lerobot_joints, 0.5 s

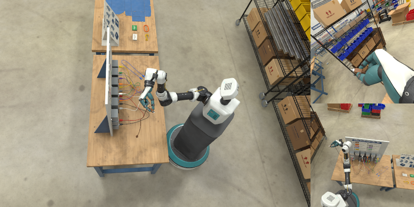R joints 100 32 76 60 -109 66, 529 -328 762, 30 87 -39, 94 -33 0, 2, tips 16 34 124, 17 57 126, 7 45 63, -10 43 56, -22 41 51. Torso joints 359. Base. Camera 1050 -48 1968, -42 -21 -88, -63 76 12
{"j1.pos": 99.9, "j2.pos": 31.7, "j3.pos": 75.8, "j4.pos": 59.8, "j5.pos": -108.6, "j6.pos": 66.5, "grip.pos": 2, "thumb_x.pos": 16.1, "thumb_y.pos": 33.6, "thumb_z.pos": 123.7, "index_x.pos": 16.9, "index_y.pos": 57.2, "index_z.pos": 125.8, "middle_x.pos": 6.6, "middle_y.pos": 44.6, "middle_z.pos": 62.6, "ring_x.pos": -10.3, "ring_y.pos": 43.1, "ring_z.pos": 56.1, "little_x.pos": -21.8, "little_y.pos": 41.4, "little_z.pos": 50.8, "t1.pos": 359.5, "forward.pos": 0.0, "left.pos": 0.0, "turn_left.pos": 0.0}

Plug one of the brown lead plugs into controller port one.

{"j1.pos": 99.9, "j2.pos": 31.7, "j3.pos": 75.8, "j4.pos": 59.8, "j5.pos": -108.6, "j6.pos": 66.4, "grip.pos": 0, "thumb_x.pos": 19.5, "thumb_y.pos": 57.9, "thumb_z.pos": 113.9, "index_x.pos": 20.5, "index_y.pos": 32.3, "index_z.pos": 113.8, "middle_x.pos": 6.6, "middle_y.pos": 44.6, "middle_z.pos": 63.0, "ring_x.pos": -10.4, "ring_y.pos": 43.3, "ring_z.pos": 56.0, "little_x.pos": -21.3, "little_y.pos": 41.2, "little_z.pos": 51.0, "t1.pos": 359.5, "forward.pos": 0.0, "left.pos": -0.1, "turn_left.pos": 0.0}
